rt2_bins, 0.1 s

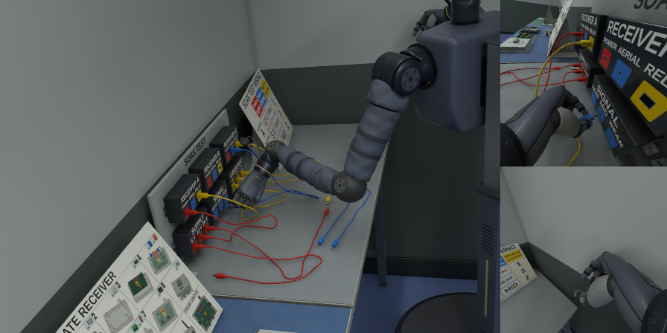R 535 -276 383, 41 52 -75, 89 -40 21, 13, tips 15 27 124, 15 66 126, 6 44 74, -10 40 66, -22 39 59. L 429 611 61, 46 49 -74, 73 -68 1, 1, tips 16 -36 124, 16 -58 126, 6 -45 63, -10 -43 56, -22 -42 51. Base. Camera -1081 1211 953, 82 -37 -43, -47 -87 -15

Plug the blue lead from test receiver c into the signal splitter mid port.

0 128 128 128 128 128 128 221 128 128 128 128 128 128 128 128 128 128 128 128 128 128 128 129 129 128 128 128 128 255 128 128 128 128 128 128 128 128 128 128 128 128 128 128 128 128 128 128
